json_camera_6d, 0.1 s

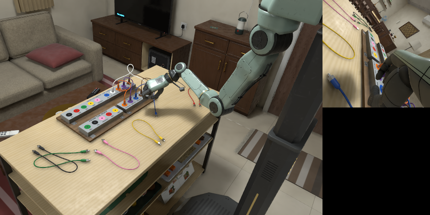R -75 -53 1534, -42 62 66, -84 2 -55, 7, tips 23 37 129, 24 75 131, 8 52 89, -13 48 79. Base. Camera 931, 9 -81 -58
{"arm": {"position": [-0.075, -0.053, 1.534], "rotation": [0.351, 0.781, -0.516, -0.838, 0.017, -0.545], "gripper": 0.007, "thumb": [0.023, 0.037, 0.129], "index": [0.024, 0.075, 0.131], "middle": [0.008, 0.052, 0.089], "ring": [-0.013, 0.048, 0.079]}, "base": [0.000, 0.000, 0.000]}

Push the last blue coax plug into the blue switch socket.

{"arm": {"position": [-0.069, -0.046, 1.536], "rotation": [0.343, 0.685, -0.643, -0.874, -0.018, -0.485], "gripper": 0.007, "thumb": [0.023, 0.037, 0.129], "index": [0.024, 0.075, 0.131], "middle": [0.008, 0.052, 0.090], "ring": [-0.013, 0.048, 0.079]}, "base": [0.000, 0.000, 0.000]}
